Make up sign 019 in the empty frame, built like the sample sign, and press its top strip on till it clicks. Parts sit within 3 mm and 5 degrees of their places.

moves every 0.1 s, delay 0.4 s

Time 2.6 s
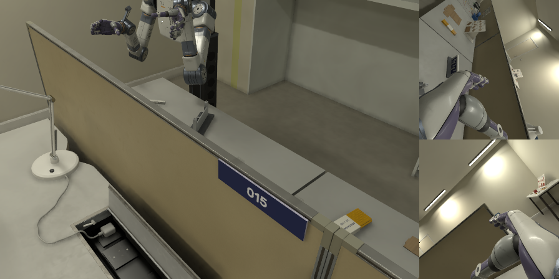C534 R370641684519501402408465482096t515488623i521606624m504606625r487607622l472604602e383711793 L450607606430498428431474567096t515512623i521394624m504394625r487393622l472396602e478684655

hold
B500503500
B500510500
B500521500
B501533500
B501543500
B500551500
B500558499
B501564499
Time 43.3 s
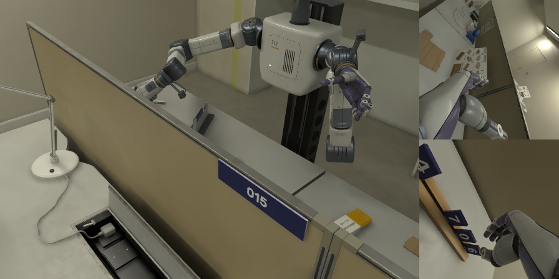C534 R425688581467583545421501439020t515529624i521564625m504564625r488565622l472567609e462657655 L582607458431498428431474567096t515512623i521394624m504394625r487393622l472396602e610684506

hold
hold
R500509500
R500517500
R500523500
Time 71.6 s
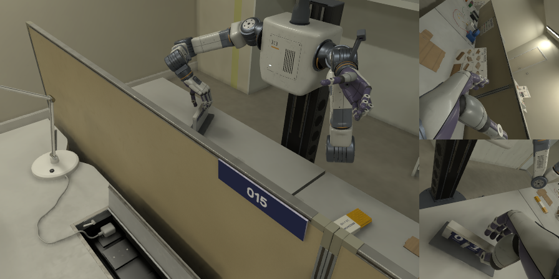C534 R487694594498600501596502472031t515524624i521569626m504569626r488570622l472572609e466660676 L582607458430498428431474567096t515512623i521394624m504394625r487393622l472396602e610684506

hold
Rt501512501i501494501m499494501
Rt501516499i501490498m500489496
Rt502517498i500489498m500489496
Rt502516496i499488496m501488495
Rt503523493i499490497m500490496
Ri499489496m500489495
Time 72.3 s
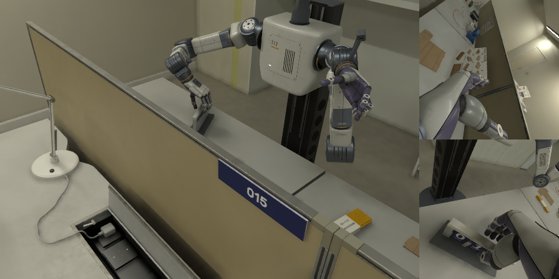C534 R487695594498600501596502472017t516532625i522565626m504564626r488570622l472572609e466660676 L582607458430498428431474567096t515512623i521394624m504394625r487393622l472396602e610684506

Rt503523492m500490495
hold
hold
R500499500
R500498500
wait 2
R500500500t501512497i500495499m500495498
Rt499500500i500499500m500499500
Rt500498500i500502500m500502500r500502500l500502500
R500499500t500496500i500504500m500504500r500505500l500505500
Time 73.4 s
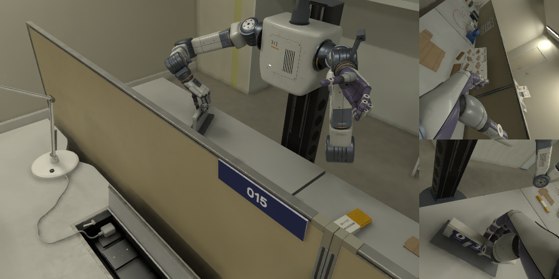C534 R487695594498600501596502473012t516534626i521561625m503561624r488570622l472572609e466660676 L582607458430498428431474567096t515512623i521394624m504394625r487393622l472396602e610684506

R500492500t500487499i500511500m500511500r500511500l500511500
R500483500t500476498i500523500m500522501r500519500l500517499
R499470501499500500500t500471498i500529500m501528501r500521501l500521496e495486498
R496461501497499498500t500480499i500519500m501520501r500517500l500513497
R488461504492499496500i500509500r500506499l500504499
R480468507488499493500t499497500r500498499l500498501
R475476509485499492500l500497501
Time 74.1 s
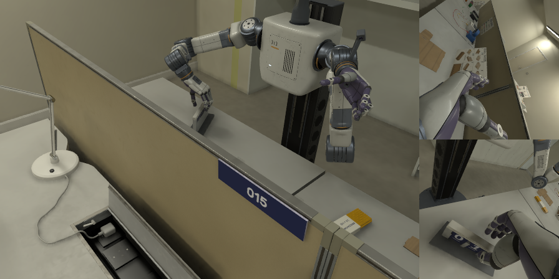C534 R487689594498600501596502472056t516512624i521583625m503582625r487589622l472591608e465658675 L582607458430498428431474567096t515512623i521394624m504394625r487393622l472396602e610684506

R474481509483498492500
R476483508484498492500
R478485508486498493500
R483488506489499494500
R488492504492499496500
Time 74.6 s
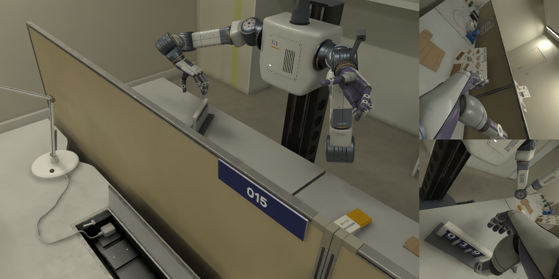C534 R478674597508598481596487476076t515501624i521592625m504592625r488593622l472594607e466653683 L582607458430498428431474568096t515512623i521394624m504394625r487393622l472396602e610684506

hold
hold
R500500500500500500500
hold
hold
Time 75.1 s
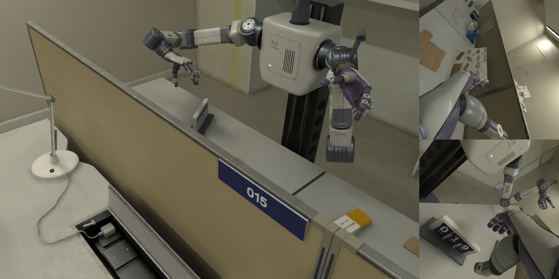C534 R471668599517592464595475481076t515501624i521592625m504592625r488593622l472594607e468653688 L582607458430498428431474567096t515512623i521394624m504394625r487393622l472396602e610684506

hold
hold
hold
hold
hold
hold
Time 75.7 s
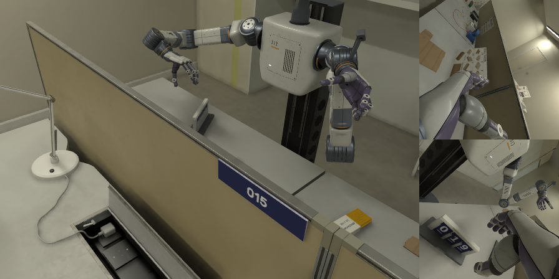C534 R471668599517592464595475481076t515501624i521592625m504592625r488593622l472594607e468653688 L582607458430498428431474567096t515512623i521394624m504394625r487393622l472396602e610684506

hold
hold
hold
hold
hold
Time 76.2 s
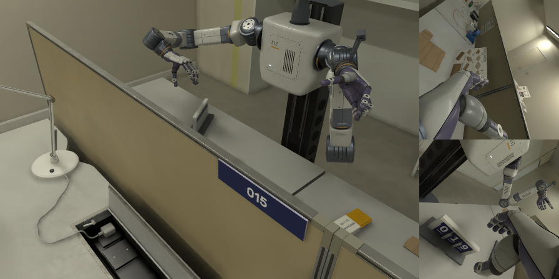C534 R471668599517592464595475481076t515501624i521592625m504592625r488593622l472594607e468653688 L582607458430498428431474567096t515512623i521394624m504394625r487393622l472396602e610684506

done
